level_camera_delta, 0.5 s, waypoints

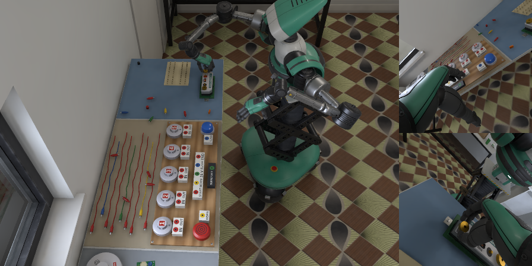R -19 1495 1726, 0 100 1, 99 0 11, 22, tips 15 28 124, 23 65 125, 6 65 126, -10 41 66, -21 39 59. L 192 1318 1191, 0 100 0, 100 0 -5, 96, tips 15 12 123, 21 -106 124, 4 -106 125, -13 -107 122, -28 -104 102. Base. Camera 1563, -3 77 64, 100 4 0

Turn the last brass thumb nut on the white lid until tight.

R500500501500531501482t501511497i499496498m500495498r500500496l501500497 L500500500 B500500500
